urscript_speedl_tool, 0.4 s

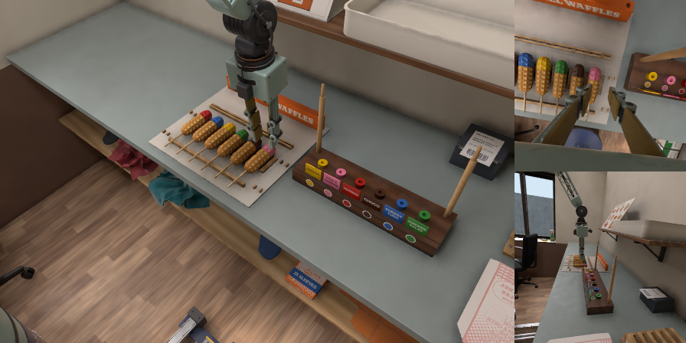R -25 718 789, 4 100 3, 80 -1 -60, 42. Camera 1622, -5 74 67, 100 7 0

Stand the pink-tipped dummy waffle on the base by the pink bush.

speedl(in_tool([-0.009, -0.039, 0.055, 0.18, -0.58, 0.11]), a=5)
rq_move(195)
